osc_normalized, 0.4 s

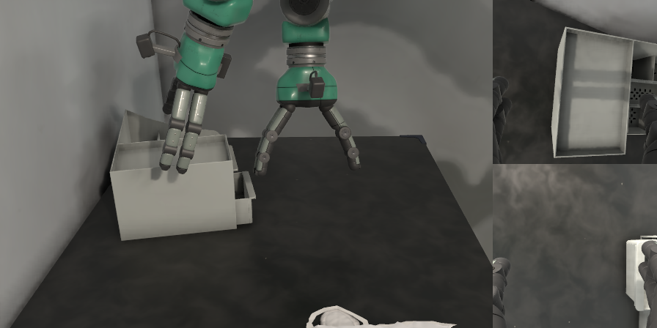R 717 -63 90, -2 29 -96, 96 28 6, 126, tips 0 -75 145, 12 74 147, -12 74 147. L 906 3 167, 41 -6 -91, 29 -94 20, 126, tips 0 75 146, 12 -74 147, -12 -74 147. Camera 689 699 441, 15 -90 -42, -99 -14 -5

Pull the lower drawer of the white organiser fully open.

[0.017, -0.003, -0.001, 0.000, -0.005, 0.000, -1.00, 0.000, 0.000, 0.000, 0.000, 0.000, 0.000, 0.000, 0.000, 0.000, -0.002, -0.028, -0.001, -0.013, 0.004, 0.002, -1.00, 0.000, 0.000, 0.000, 0.000, 0.000, 0.000, 0.000, 0.000, 0.000]
